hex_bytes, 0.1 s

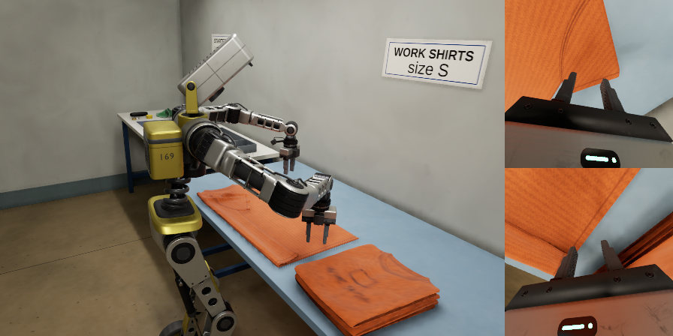R 235 658 1106, 0 100 0, 99 0 -16, 45. L 191 617 1677, 1 100 1, 60 -1 80, 45. Base. Camera 724, 1 34 94, 100 -2 0

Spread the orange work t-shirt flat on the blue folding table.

8778607B78008008009827F682F7FA7FF801820966800800800
